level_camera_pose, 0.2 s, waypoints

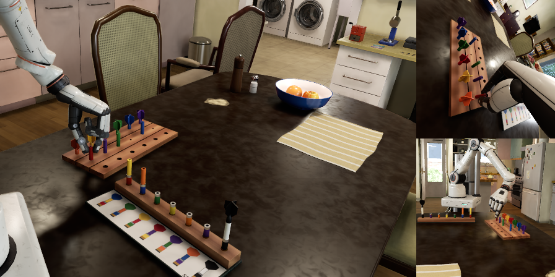R -283 598 1064, 8 97 -23, 94 0 35, 0, tips 22 51 176, 23 79 179, 9 61 97, -14 57 86, -30 57 78. Camera 659, 5 45 89, 99 -11 0
R429649516508597477594500535000t500500500i500500500m500500500r500500500l500500500

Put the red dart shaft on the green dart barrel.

R429648516t501507498i501492497m500500496r500501496l500501498
